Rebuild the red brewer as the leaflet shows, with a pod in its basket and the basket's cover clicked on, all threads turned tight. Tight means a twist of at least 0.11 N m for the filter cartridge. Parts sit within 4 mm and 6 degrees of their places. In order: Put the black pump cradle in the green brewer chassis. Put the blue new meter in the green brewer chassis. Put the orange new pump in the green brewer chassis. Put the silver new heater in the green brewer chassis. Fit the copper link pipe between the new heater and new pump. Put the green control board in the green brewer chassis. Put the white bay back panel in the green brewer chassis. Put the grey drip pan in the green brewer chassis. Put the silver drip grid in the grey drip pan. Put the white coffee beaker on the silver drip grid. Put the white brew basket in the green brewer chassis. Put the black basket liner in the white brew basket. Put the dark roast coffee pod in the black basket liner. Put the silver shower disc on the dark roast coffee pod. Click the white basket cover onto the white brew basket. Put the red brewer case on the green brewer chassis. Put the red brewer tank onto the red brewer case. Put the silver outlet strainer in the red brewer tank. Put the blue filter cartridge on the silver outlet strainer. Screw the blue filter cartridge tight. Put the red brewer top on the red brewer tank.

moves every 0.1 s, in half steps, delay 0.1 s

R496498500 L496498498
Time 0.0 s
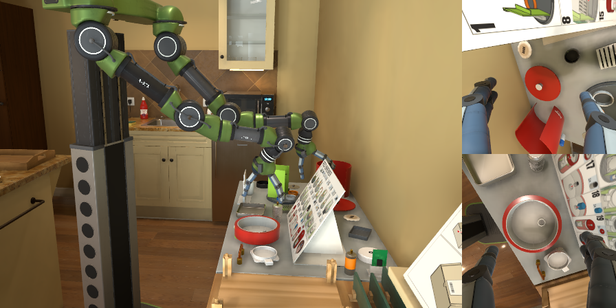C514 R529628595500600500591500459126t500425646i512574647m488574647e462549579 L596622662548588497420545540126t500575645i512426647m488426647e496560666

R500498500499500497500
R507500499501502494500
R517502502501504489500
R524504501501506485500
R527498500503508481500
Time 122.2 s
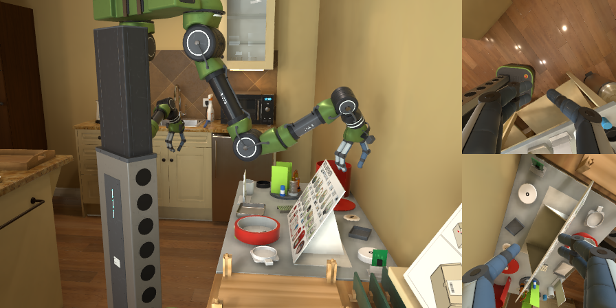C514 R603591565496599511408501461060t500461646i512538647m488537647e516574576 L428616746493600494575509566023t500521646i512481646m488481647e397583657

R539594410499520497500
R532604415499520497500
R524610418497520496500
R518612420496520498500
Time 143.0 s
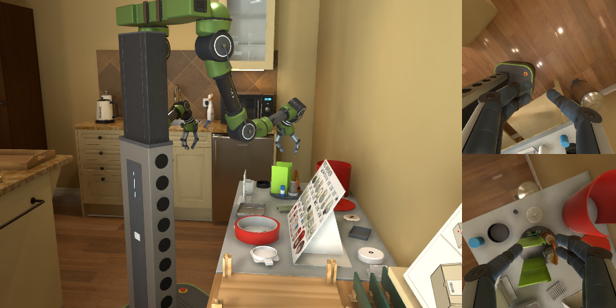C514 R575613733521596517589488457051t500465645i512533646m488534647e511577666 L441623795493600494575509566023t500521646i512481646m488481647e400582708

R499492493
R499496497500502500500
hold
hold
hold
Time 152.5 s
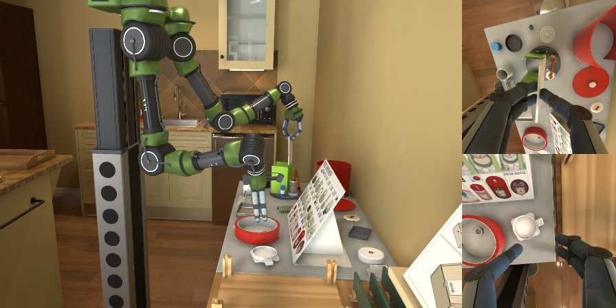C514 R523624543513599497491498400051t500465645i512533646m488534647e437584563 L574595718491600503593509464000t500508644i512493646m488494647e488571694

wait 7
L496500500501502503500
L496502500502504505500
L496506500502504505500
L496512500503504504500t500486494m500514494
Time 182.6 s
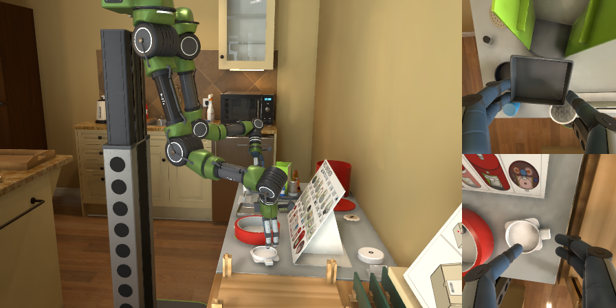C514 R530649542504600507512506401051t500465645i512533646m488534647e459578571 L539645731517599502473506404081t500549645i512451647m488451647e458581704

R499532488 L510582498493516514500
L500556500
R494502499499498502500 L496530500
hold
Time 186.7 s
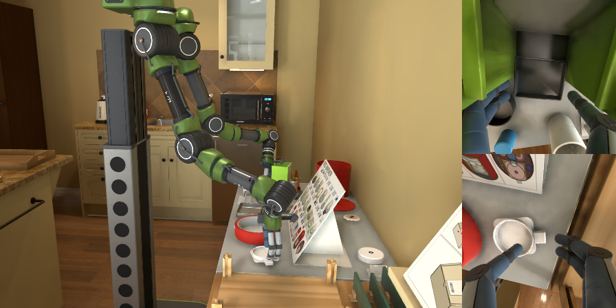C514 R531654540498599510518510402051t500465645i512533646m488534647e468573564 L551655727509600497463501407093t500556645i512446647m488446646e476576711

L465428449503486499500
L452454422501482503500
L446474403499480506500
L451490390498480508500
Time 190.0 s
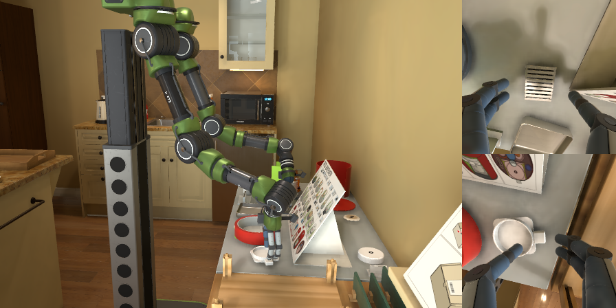C514 R531654539498599510518510402051t500465645i512533646m488534647e468573564 L563656663500600500509500400091t500555645i512446647m488447646e479576692

L497514501t500484500i500512500m500512500
L498522499499498502500t500495500i500505500m500505500
L498530499t500497500i500505500m500505500
L500536500t500501500i500502500
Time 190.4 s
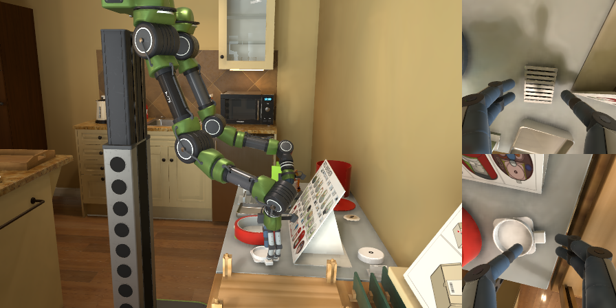C514 R531654539498599510518510402051t500465645i512533646m488534647e468573564 L563660663500600500510500401073t500544645i512455647m488455647e481576692

L499534502
L496526503i500501500
L497514501
L497506501
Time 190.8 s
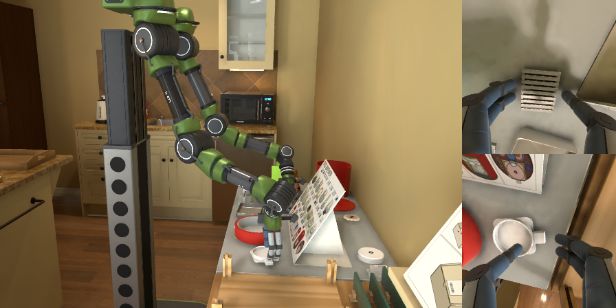C514 R531654539498599510518510402051t500465645i512533646m488534647e468573564 L563665663499600500510500401072t500545645i512456647m488455647e483575692

hold
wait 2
Lt500495500i500505500m500505500
hold
Lt500495500i500505500m500505500
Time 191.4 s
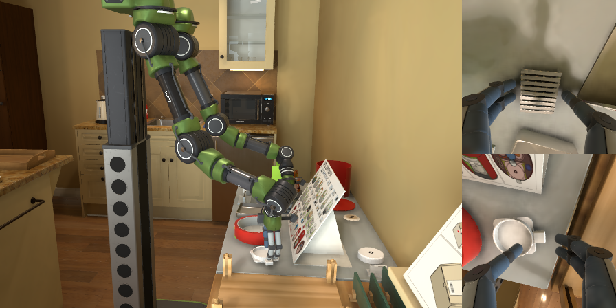C514 R531654539498599510518510402051t500465645i512533646m488534647e468573564 L563665663499600500510500401068t500543645i512458647m488457647e483575692

Lt500495500i500505500m500505500
Lt500495500i500505500m500505500
Lt500495500i500505500m500505500
Lt500495500i500505500m500505500
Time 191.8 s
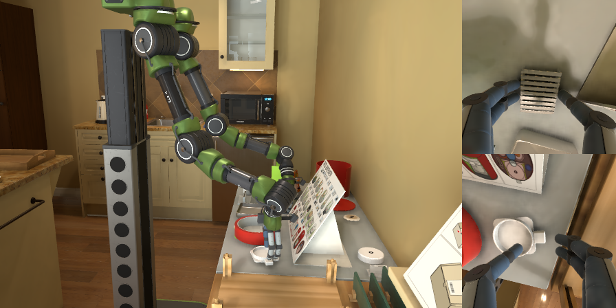C514 R531654539498599510518510402051t500465645i512533646m488534647e468573564 L563665663499600500510500401058t500538645i512463647m488462647e483575692

Lt500499500i500501500m500505500
Lt500497500i500503500m500502500
Lt500490498i500508499m500507499
Lt500483496i500512498m500511498
Lt500483496i500513498m500513498
L499494502t500483496i500514497m500514497
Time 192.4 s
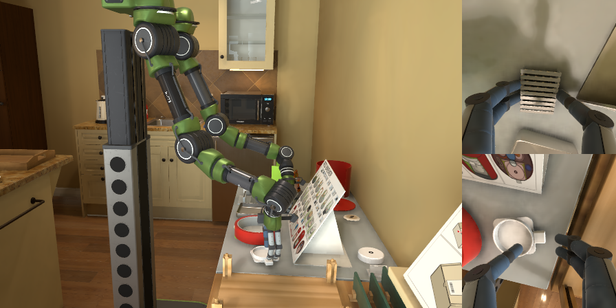C514 R531654539498599510518510402051t500465645i512533646m488534647e468573564 L563665663499600500510500401052t500534645i512465647m488465647e483575692

L499484502
L498462504
L496432507500498500500
L493404519500492500500
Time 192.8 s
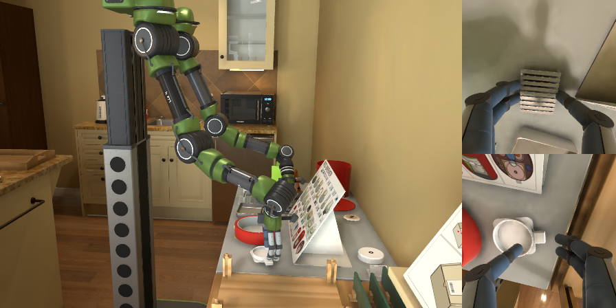C514 R531655539498599510518510402051t500465645i512533646m488534647e468573564 L564662663500600500510500401052t500534645i512465647m488465646e481576692

L486386536498484499500
L482378554498474499500
L476380569496468498500
L474382579497464501500
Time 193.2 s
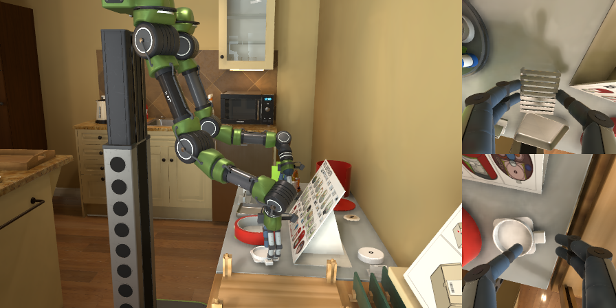C514 R531655539498599510518511402051t500465645i512533646m488534647e468573564 L562643669500600499520499402052t500534645i512465647m488465646e471579695

L472386582497462501500
L473390585497460501500
L470396590496458500500
L468414594496456498500
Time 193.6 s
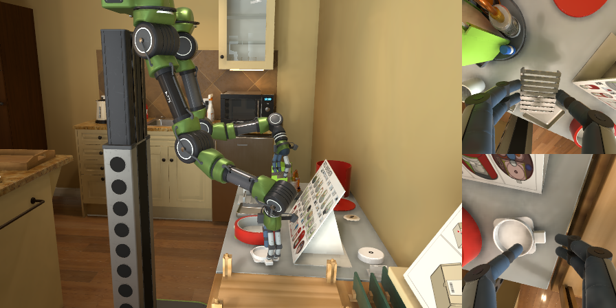C514 R531654539498599510518511402051t500465645i512533646m488534647e468573564 L558627680501600497538497408052t500534645i512465647m488465646e465581697

L468440598496454498500
L467468600498454499500
L467484600496452498500
L467494600496452498500
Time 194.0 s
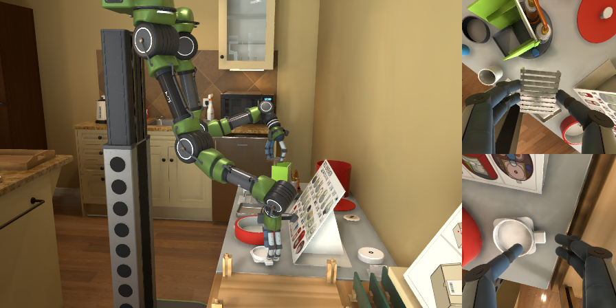C514 R531654539498599510518511402051t500465645i512533646m488534647e468573564 L553615696503600495561494421052t500534645i512465647m488465646e458582699

L467498600497452496500
L467500600499454497500
L465500599499454497500
L468508594499456497500
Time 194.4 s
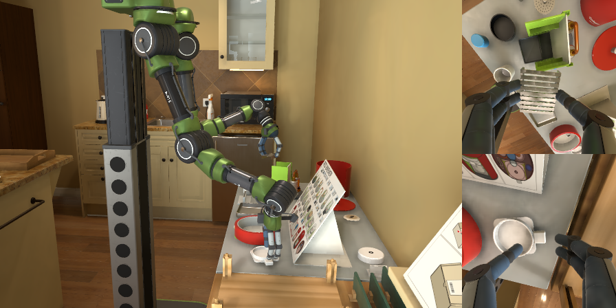C514 R531654539498599510518510402051t500465645i512533646m488534647e468573564 L548615715506600494582491443052t500534645i512465647m488465646e451582699

L471520584500460496500
L476546564501468498500
L485576544501480498500
L491604522
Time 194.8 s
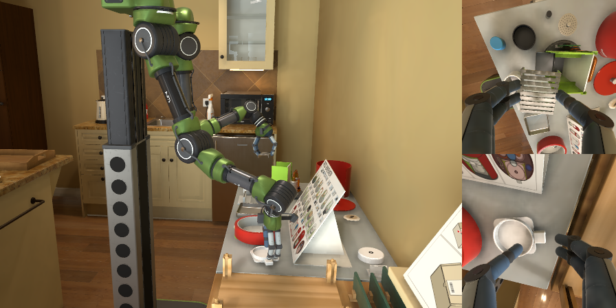C514 R531654539498599510518510402051t500465645i512533646m488534647e468573564 L544618727509599495591490461052t500534645i512465647m488465646e448582698

L495622509
L499628502
L503624499
L508606497
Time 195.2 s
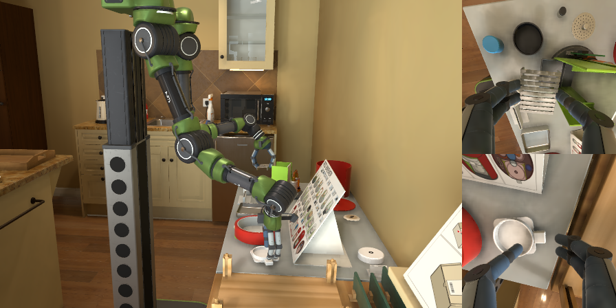C514 R531654539498599510518510402051t500465645i512533646m488534647e468573564 L543639730509599495593490464052t500534645i512465647m488465646e446582697

L512580495
L513552493501498498500
L509530496
L504516497
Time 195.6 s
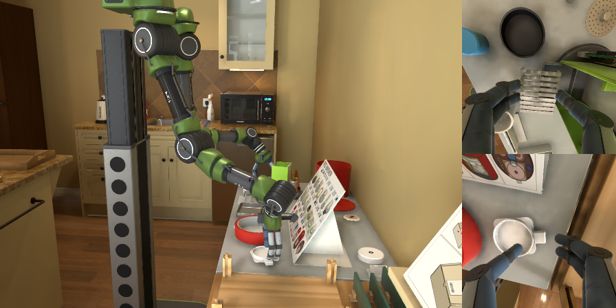C514 R531654539498599510518510402051t500465645i512533646m488534647e468573564 L545652729509599496593490465052t500534645i512465647m488465646e448582698

L500506500
hold
hold
hold
hold
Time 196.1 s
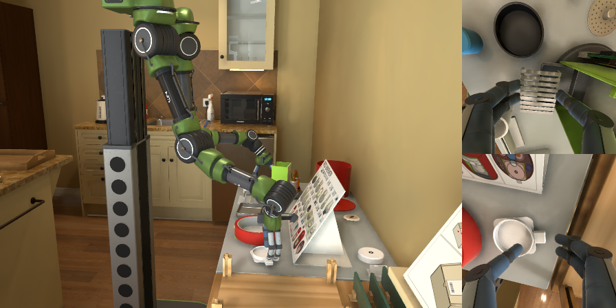C514 R531654539498599510518510402051t500465645i512533646m488534647e468573564 L546654729510599496593489465052t500534645i512465647m488465646e449582698

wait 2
L500500500
L503502499502502501500
L511502496
L520502492
L529502488
L537502485
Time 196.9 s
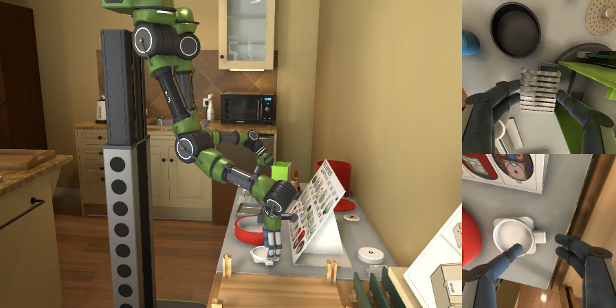C514 R531654539498599510518510402051t500465645i512533646m488534647e468573564 L548655728509599497593490464052t500534645i512465647m488465646e450582699

L536502487
L529502488
L517504493
L508506497
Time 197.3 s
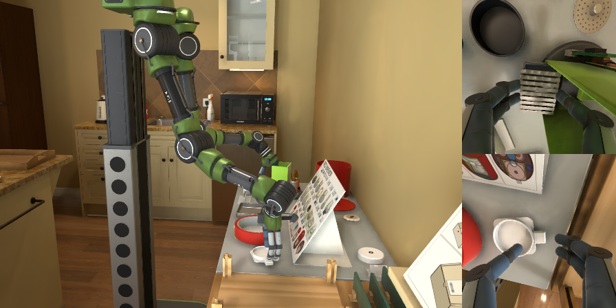C514 R531654539498599510518510402051t500465645i512533646m488534647e468573564 L554655726509600497593490464052t500534645i512465647m488465646e455582701

hold
hold
hold
hold
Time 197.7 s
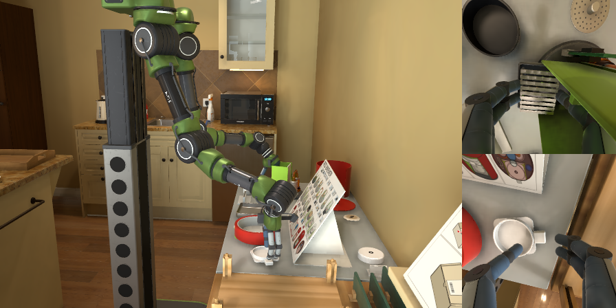C514 R531654539498599510518510402051t500465645i512533646m488534647e468573564 L555656725509599497593490464053t500535645i512465647m488465647e456582701

Lt500492499i500507499m500507499
L497500501t500499500i500501500m500501500
Lt500502500i500499500m500498500
Lt500502500i500497500m500497500
Lt500503500i500496500m500496500
Lt500508500i500492500m500493500
Lt500516500i500485500m500486500
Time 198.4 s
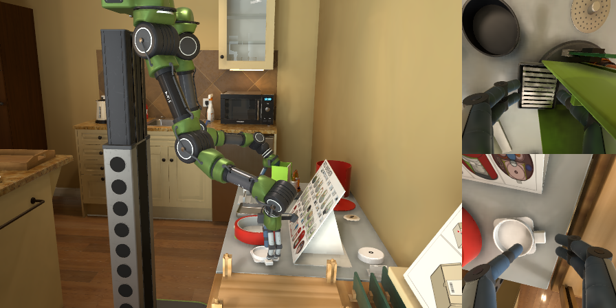C514 R531654539498599510518510402051t500465645i512533646m488534647e468573564 L555656726509599497593490464061t500539645i512461647m488461647e456582701

Li500488500
Lt500509500
hold
hold
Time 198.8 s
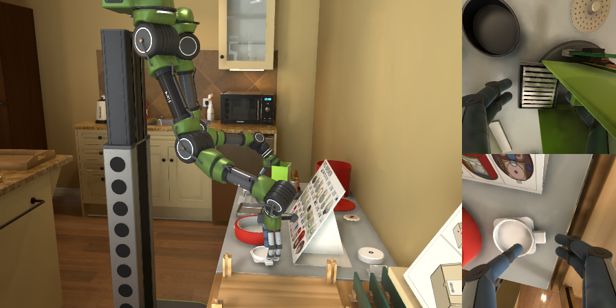C514 R531654539498599510518510402051t500465645i512533646m488534647e468573564 L555656726509599497593490464086t500552645i512449647m488449647e456582701

hold
L489498504
L472498511
L445498519
L419496531
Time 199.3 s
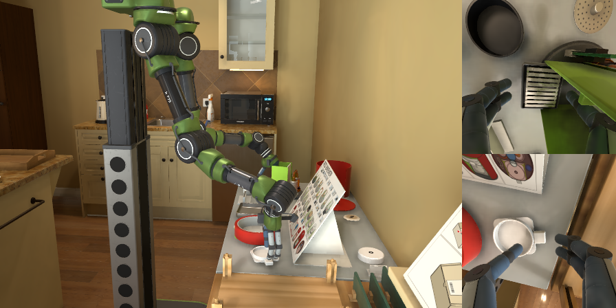C514 R531654539498599510518510402051t500465645i512533646m488534647e468573564 L551656727509600497593490464087t500552645i512449647m488449647e453582700

L402496538
L395496539
L409506533
L437522522
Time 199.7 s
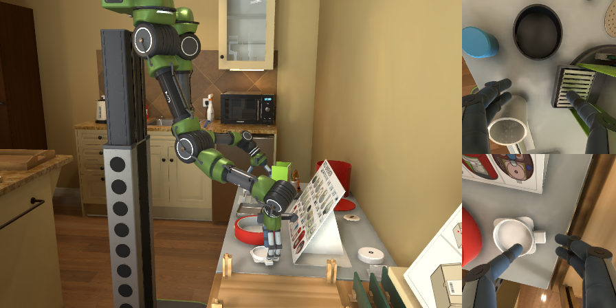C514 R530654539498599510518510402051t500465645i512533646m488534647e468573564 L537656732510599496593489464087t500552645i512449647m488449647e445582696

L467534512
L486538506
L500530500
L511518496
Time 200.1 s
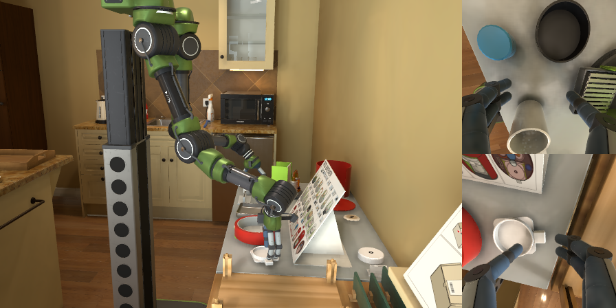C514 R531654539498599510518510402051t500465645i512533646m488534647e468573564 L531662734510599496593490464087t500552645i512449647m488449647e443582694

L522508491
L530500489
L536498487
L537498485
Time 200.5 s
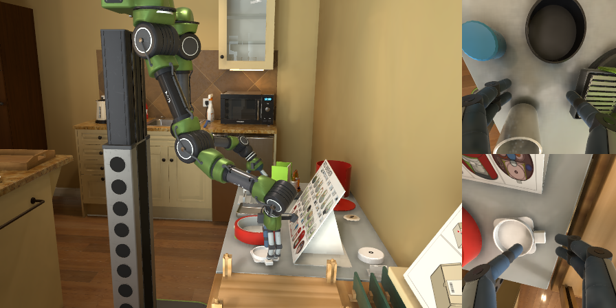C514 R531654539498599510518510402051t500465645i512533646m488534647e468573564 L535663733509600497593490464087t500552645i512449647m488449647e444582696

L534498486
L528498489
L519500494
hold
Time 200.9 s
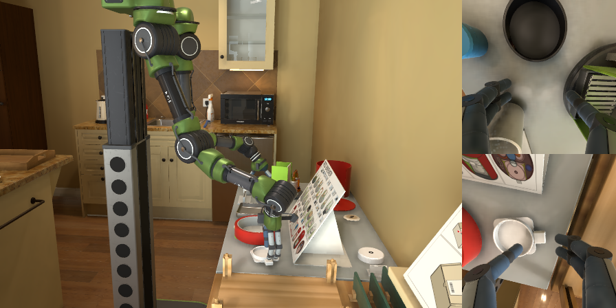C514 R531654539498599510518510402051t500465645i512533646m488534647e468573564 L541663731509600497593490464087t500552645i512449647m488449647e448582698

hold
L500498500
L496498500
L490498502
L487500504
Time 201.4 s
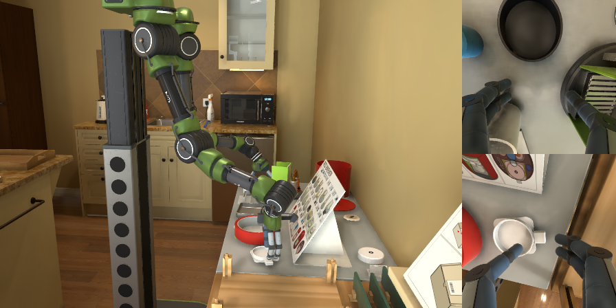C514 R531654539498599510518510402051t500465645i512533646m488534647e468573564 L541663730509599497593490464087t500552645i512449647m488449647e448582698

hold
hold
hold
hold
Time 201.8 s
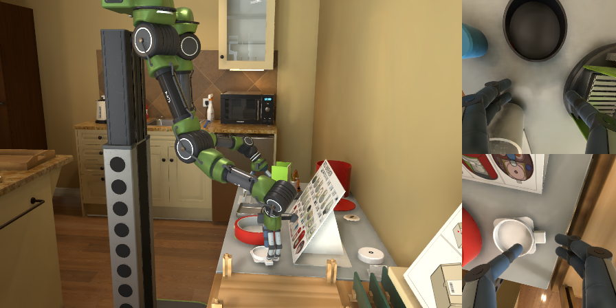C514 R531654539498599510518510402051t500465645i512533646m488534647e468573564 L540663731509599497593490464087t500552645i512449647m488449647e448582698

hold
hold
L498498499
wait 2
L498486499
L497470501
L496438500500502500500
L489414499500506500500
